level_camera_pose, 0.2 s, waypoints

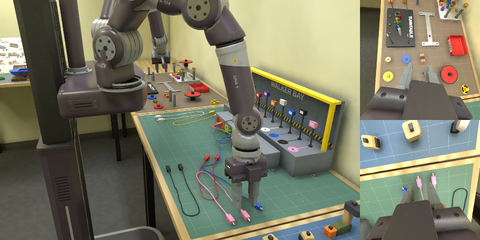R 166 482 613, 3 99 -10, -95 0 -31, 36. L -104 344 1574, -1 78 62, 100 -3 6, 36. Base. Camera 531, 0 38 92, 100 1 0
R541620403503599490405500469036 L474586644499578562600497506036 B500500500

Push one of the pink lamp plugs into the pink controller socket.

R542623403504599489405500469026
